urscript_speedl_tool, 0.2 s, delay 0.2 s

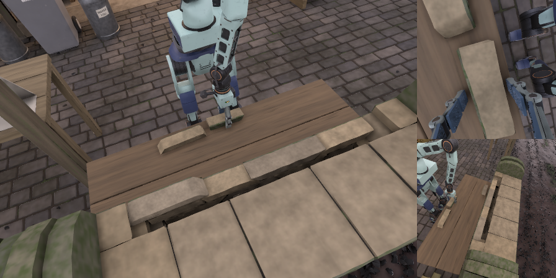R -9 890 745, 1 100 0, -33 1 94, 77. Base. Camera 919, -8 81 58, 100 10 0

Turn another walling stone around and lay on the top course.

speedl(in_tool([0.000, 0.000, 0.000, 0.00, 0.00, 0.00]), a=5)
rq_move(173)
set_base([0.000, 0.000, 0.00])
